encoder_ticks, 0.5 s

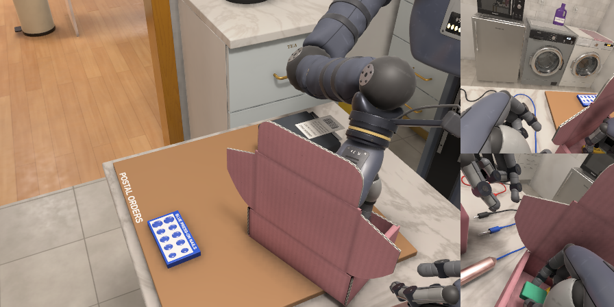R joints 61 0 -51 79 23 -88 56, 629 76 80, 1 17 -99, 100 1 1, 8, tips 16 31 124, 16 62 125, 7 45 63, -10 42 56, -22 42 51. L joints 89 43 -92 60 138 -49 2, 692 184 150, -18 -72 -67, -97 23 1, 16, tips 15 -25 124, 15 -68 126, 7 -44 74, -10 -40 66, -21 -39 59. Torso joints 627. Base. Camera 1041 251 574, -54 -56 -63, -71 71 -2
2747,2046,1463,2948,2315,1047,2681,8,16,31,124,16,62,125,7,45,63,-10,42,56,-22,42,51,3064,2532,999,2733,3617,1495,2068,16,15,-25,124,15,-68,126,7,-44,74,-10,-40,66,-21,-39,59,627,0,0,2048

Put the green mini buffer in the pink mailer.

2695,2055,1443,2936,2283,1106,2687,0,16,39,121,17,53,123,7,45,63,-11,42,57,-21,41,52,3064,2532,999,2733,3617,1495,2068,16,15,-26,124,15,-67,126,7,-44,74,-10,-40,66,-21,-39,59,627,0,0,2048
